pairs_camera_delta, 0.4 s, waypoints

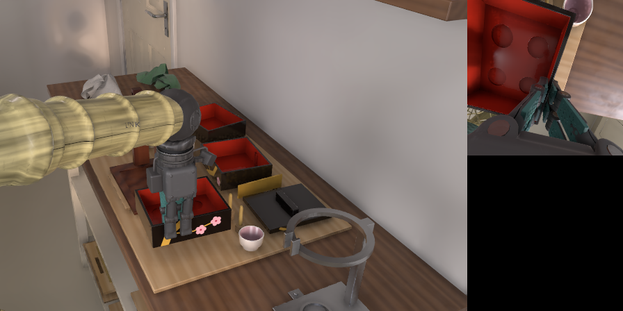R -107 133 905, -4 87 49, 40 46 -79, 5. Base. Camera 1517, 4 -87 -49

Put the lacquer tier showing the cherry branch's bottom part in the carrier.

position x=+8 y=-107 z=-22 rotation rx=-1.0 ry=+24.0 rz=+13.5 grip=-5 | base forward=+0 left=+0 turn_left=+0.0
